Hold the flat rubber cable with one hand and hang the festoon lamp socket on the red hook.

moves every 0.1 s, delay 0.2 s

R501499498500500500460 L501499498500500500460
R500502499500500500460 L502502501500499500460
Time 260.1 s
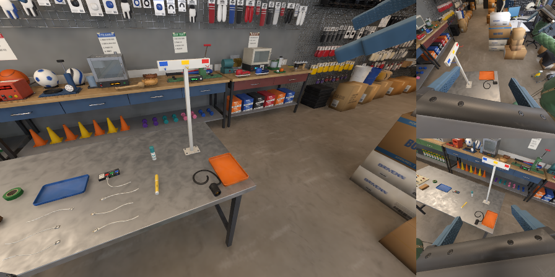C535 R555504325446551567560467573110e673564291 L416485355581545538528526408110e311558284

R498507501499501500460 L503508506499498501460
R495514504498502499500 L505516513497496501460
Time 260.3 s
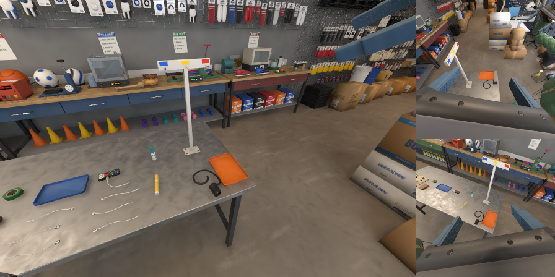C535 R555504325446551567560467573110e673564291 L416486355581545538529526408110e311558284

R493520507497502499467 L507522520496494502460
R491526509496503499500 L508529526495493502472
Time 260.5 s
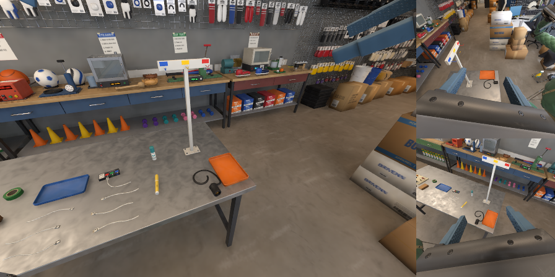C535 R554506326447551567560467573078e673565291 L417488357580546539530525408074e311559284

R489531510495503499500 L509535530494491502500
R488534511494504499500 L509538532494490503500
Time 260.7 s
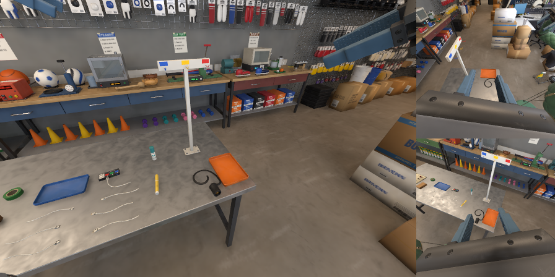C535 R552511328448554567561469573055e673566292 L418494362577549541534522409038e312559284

R487537512493504498500 L509539533494490503500
R486539513493504498500 L510540534493490503500
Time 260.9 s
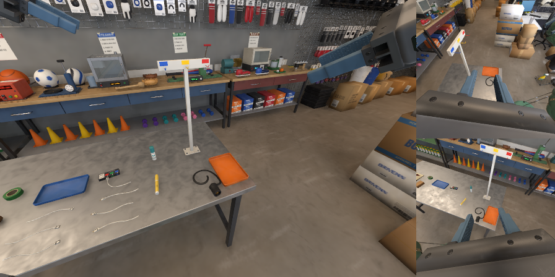C535 R550518331450557566563471572055e672568293 L420502369574552543540518410038e312560284

R486538512494504498500 L509539533493490503500
R486538512494505498500 L510539532494490503500
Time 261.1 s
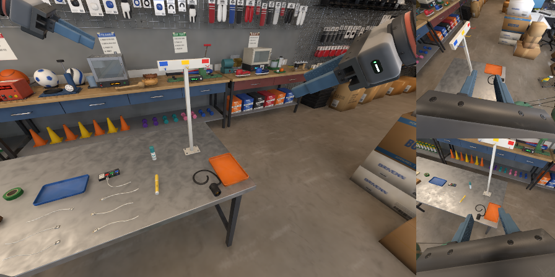C535 R547527334453561564565474572055e670571295 L422511376569556546546515412038e312559284

R486538512494505499500 L511539530494490503500
R485539513494504499500 L513540528494490503500
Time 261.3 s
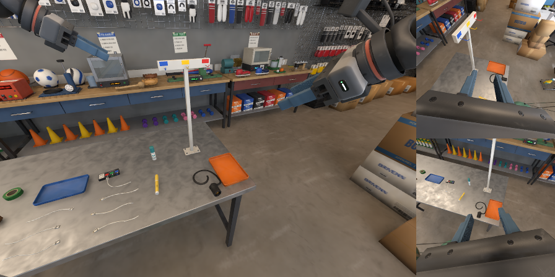C535 R543535337456564563566476571055e668574297 L424519384565559547552511415038e312555284

R486539513494504498500 L514540524494490503500
R487538512494504498500 L516540519494490503500e507462507
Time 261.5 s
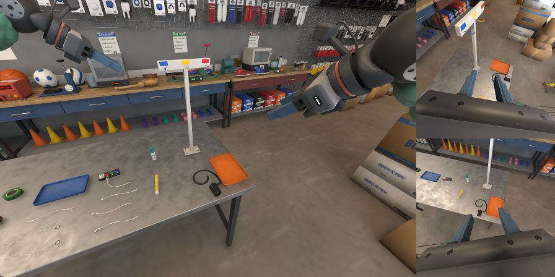C535 R540544340459568561569479569055e666577300 L426528390560563549557509418038e312550284

R486538512494504498500 L518540515494490503500
R486538512493504499500 L521541510493490502500
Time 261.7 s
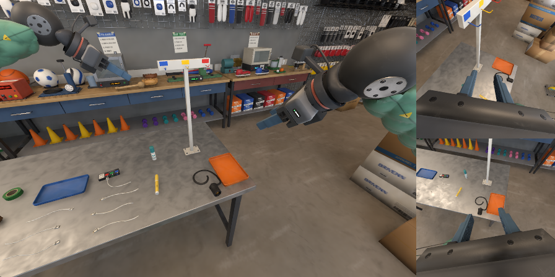C535 R537552343462571559571481568055e663581302 L429537396555567550563506422038e313543285

R486537513493505499500 L522540506494490502500
R486538513494505498500 L524541502494490503500
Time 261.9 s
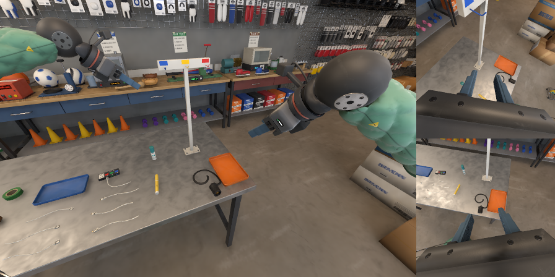C535 R534561346465574557572483567055e660584304 L433546399550570550568504427038e314536286

R485539513494504498500 L527542499493490503500e524450524
R486537512494504498500 L528541495493490503500
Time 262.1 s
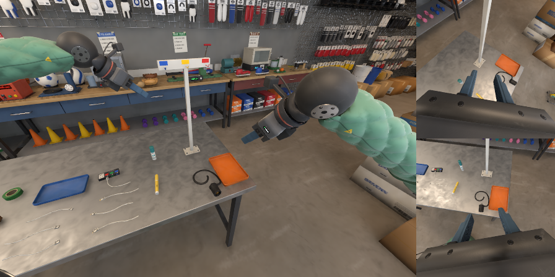C535 R530571350468578553575486565055e655590308 L439557400544574550574501433038e319522290

R486537512494504498500 L529542492494490503500
R485538512494504499500 L530543490494490503500
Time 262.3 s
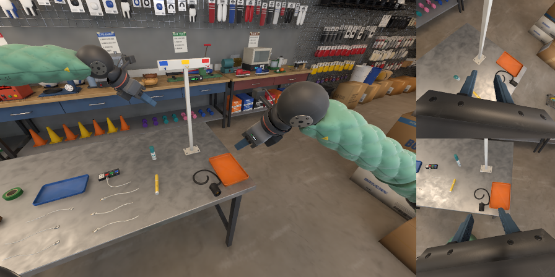C535 R527577352470580551576488564055e653593309 L443564400540577550578500437038e321517292

R486539513494505499500 L531543490493490503500
R486538513494505498500 L531543490493490502500
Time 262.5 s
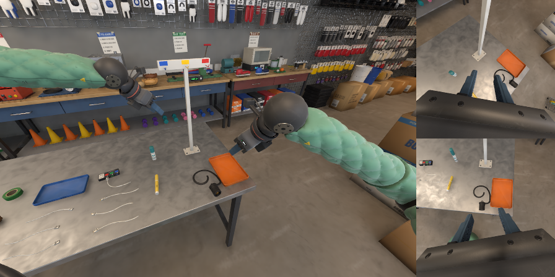C535 R524586355473583548578490562055e650596311 L449574399535580549582499443038e327508297

R486538512494504498500 L530543490494490502500e544478547
R486539511494504499500 L528543491494490503500
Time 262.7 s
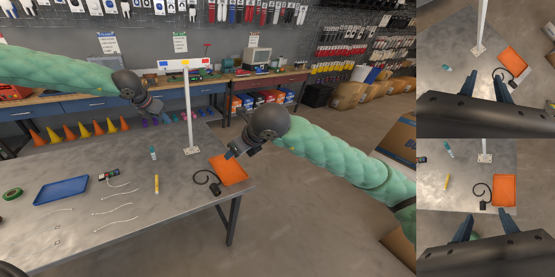C535 R521594358475586545580492559055e646601312 L455583397529583547586498450038e336499305

R488538510494504499500 L526542492493491503500
R489539509494504498500 L525545493493491502500
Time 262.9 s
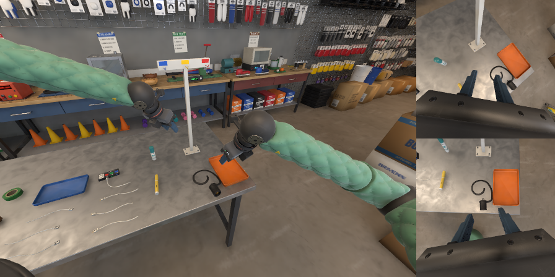C535 R518603361478588542582493557055e642605313 L461593395525586545590497457038e344493313

R490540508494504498500 L523546496494490502500
R491539506494504499500 L519546498494490503500
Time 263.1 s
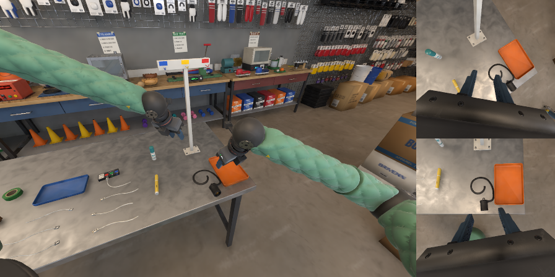C535 R514614364481591538584495554055e637611314 L468605394519589541593497465038e358491328

R492540506494505499500 L517549500493490503500
R494537505495504498500 L514548501493491502500
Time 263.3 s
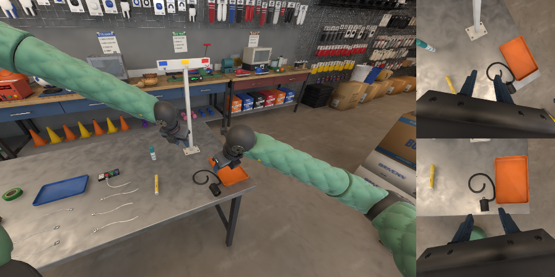C535 R512622365483593534585497552055e635615314 L472615393514591538596497472038e367492337

R494534504495503498500 L511546503494491502500
R495528503496503499500 L509541503495492502500e526532533
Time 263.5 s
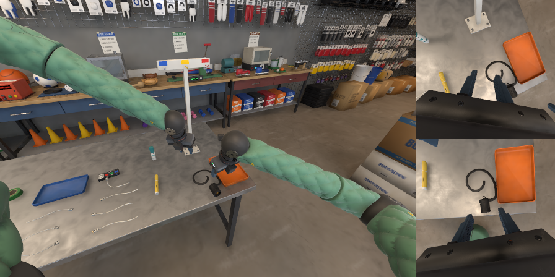C535 R511629366484594531587498550055e633617314 L474623394510593535597498477038e371494341

R496525502496503500500 L508536502496493502500e515540529
R497520501497502500500 L506530502496494501500e513534523
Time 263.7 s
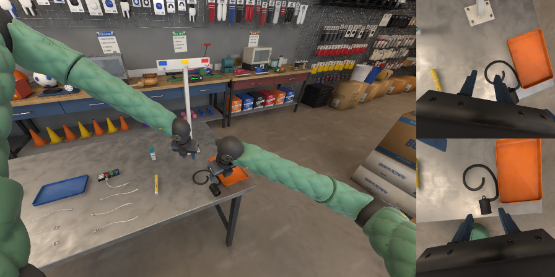C535 R509637367487595527588499548055e630621313 L477635395506595531599499485038e380501351

R497516501498502499500 L505524501497496501500e516523519
R498512500498501499500 L505517500498497501500
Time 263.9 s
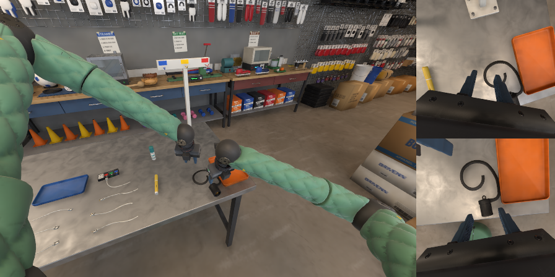C535 R509642368487596525589500546055e629623312 L478642395504596528599499489038e382508355

R500507500499501500500 L504510500499498501500
R500504499 L503505500
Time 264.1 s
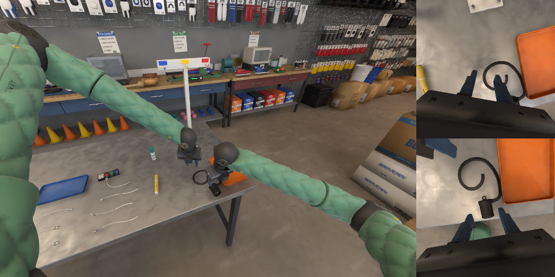C535 R508645368488596524589500545055e628624312 L479647396502596527600500492038e385511358

L501501499500499500500
R500499499500500500500
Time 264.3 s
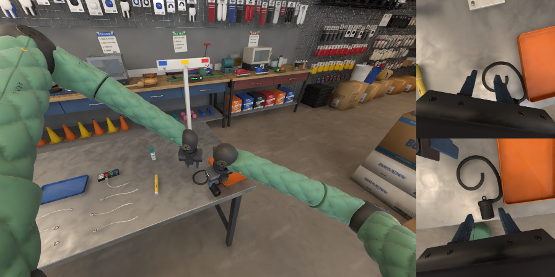C535 R508647368488596523589500545055e628625312 L479648396502597526600500493038e385511359

hold
R501498499
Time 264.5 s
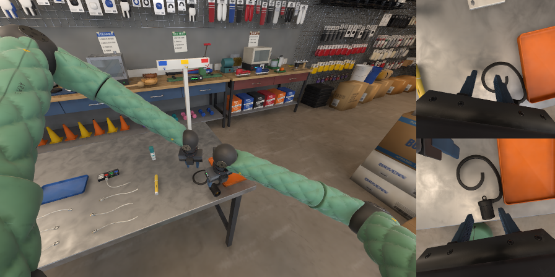C535 R508647368488596524589500545055e627625312 L479648396501597526600500493038e386512359

hold
hold
R501497498 L502497498
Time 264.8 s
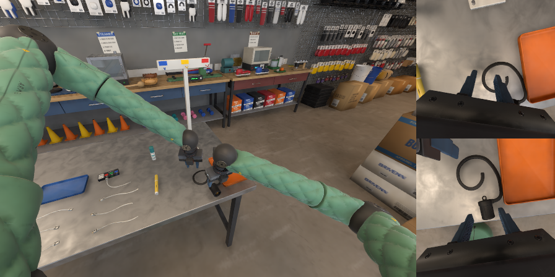C535 R508647368488597523589500545055e628625312 L479649396502597526600500493038e386512359

hold
R501497498
hold
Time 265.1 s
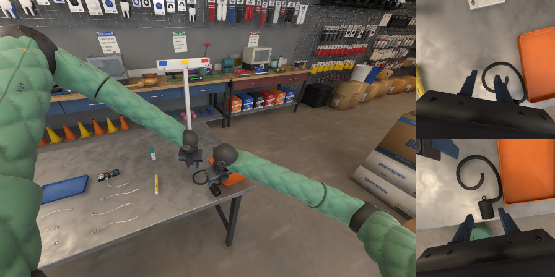C535 R508647368488597523589500545055e628625312 L480648396502597526600500493038e386512359

hold
R501507498 L500507498500500500494
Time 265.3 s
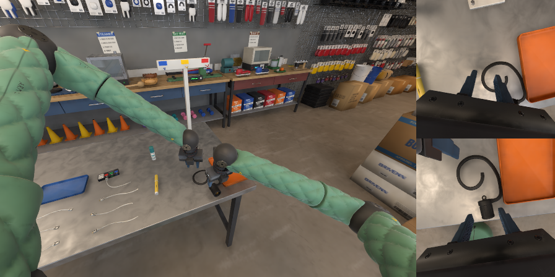C535 R508646368488596523589500545055e628625312 L480648396502597526600500493038e386511359

R501516497 L500516497
R502524497500501500500 L500523496
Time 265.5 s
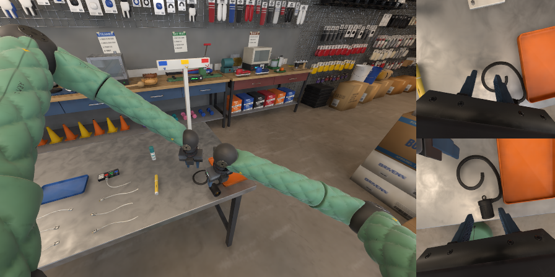C535 R508647368488596523589500545055e628626312 L480649396502597526600500493038e386512359

R502526497 L500526496500501500494
R502526496500501500500 L500526496500501500494
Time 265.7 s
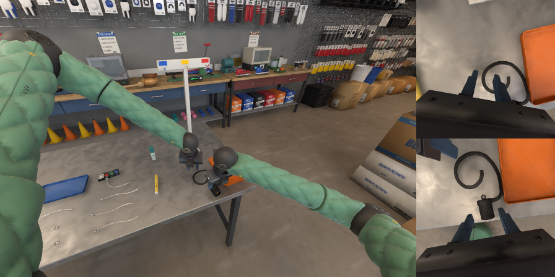C535 R508651368488597523590500545055e628627311 L480653396502597526600500493032e387514360

R501521496 L500521497e514512510
R501516497 L500515498e518505509
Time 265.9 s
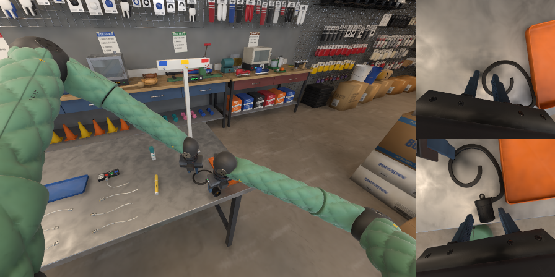C535 R508658367489597523590500544055e629630308 L479660395502597526600500492026e389519363

R501511498 L500510498e518503508
L501504498e512502506
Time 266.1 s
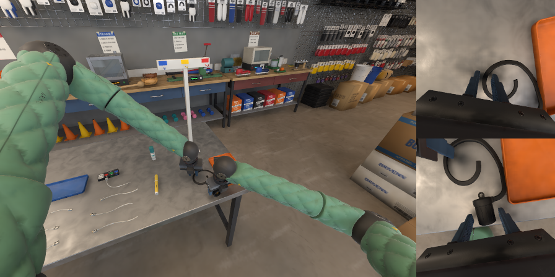C535 R509662366489597523590500543055e629632306 L479664394502597526600500492026e391519364

R501500499
hold
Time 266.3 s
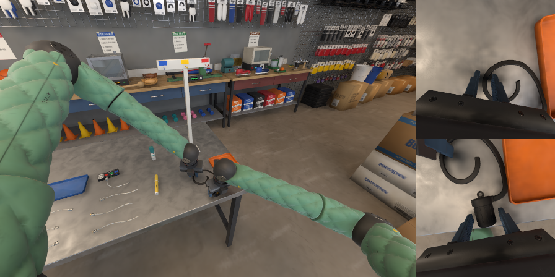C535 R509664366489597523590500543055e629632306 L479665394502597526600500492026e393520365

R500499499500500500494 L500500498500500500494
hold
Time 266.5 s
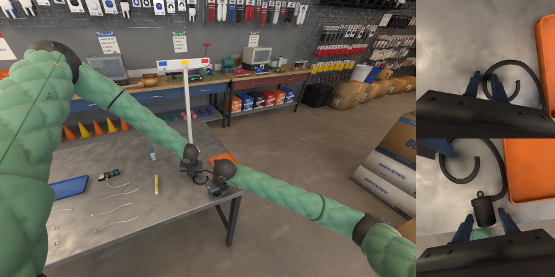C535 R509664367489597523590500543055e629632306 L479665395502597526600500492026e393519365

L500500498499500500494
R501498499500500500494
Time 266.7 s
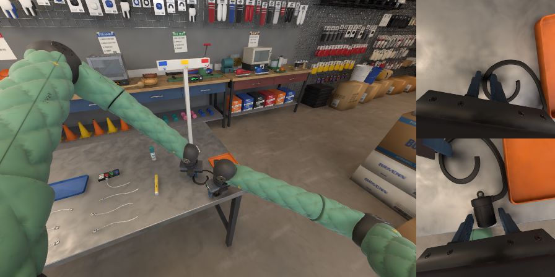C535 R509664367489597523590500543052e629632306 L479665395502597526600500492020e393519365

L501500499500500500494
R501498499500500500494
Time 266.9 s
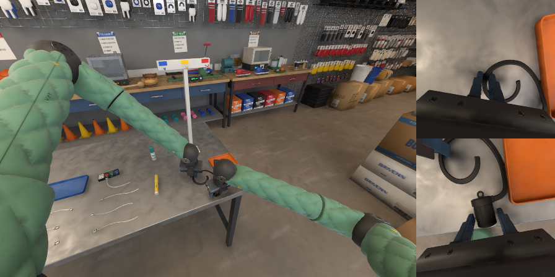C535 R509664367489597523590500543043e629632306 L479665394502597525600500492015e393519365

L501500499500500500497
R501499499500500500494
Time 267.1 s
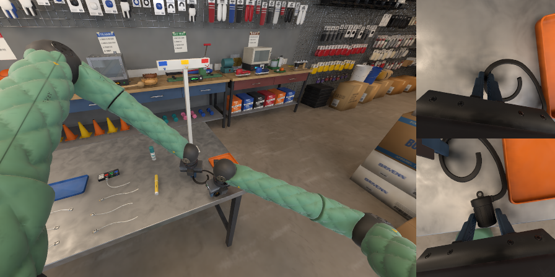C535 R509664367489597523590500543039e629632306 L479665395502597525600500492009e393519365

hold
R500499499500500500494
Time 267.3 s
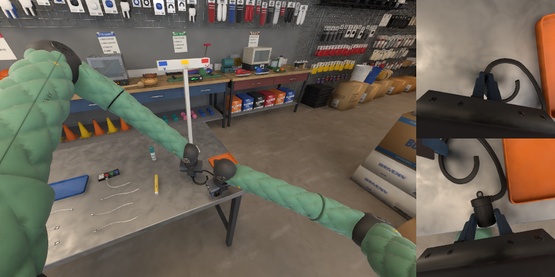C535 R509664367489597523590500544037e629632306 L479665394502597525600500492007e393519365

L501500499500500500497
R500499499500500500494
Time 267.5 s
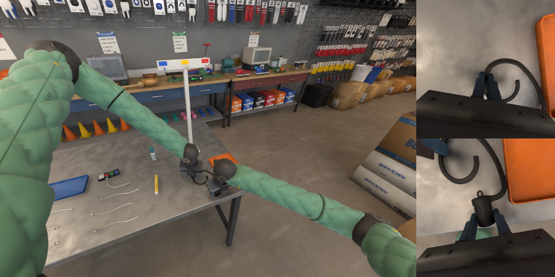C535 R509664367489597523590500544034e629632306 L479665394502597525600500492007e393519365

hold
hold
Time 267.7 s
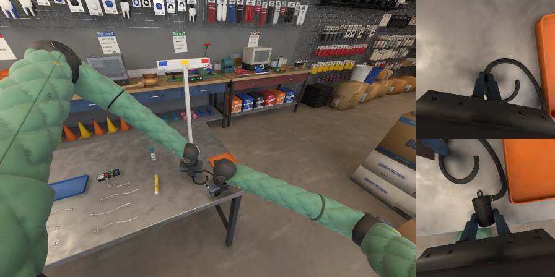C535 R509664367489597523590500544033e629632306 L479665395502597525600500492007e393519365

hold
R501498499501500500494
R501494499 L501496499
R501487499 L501488499
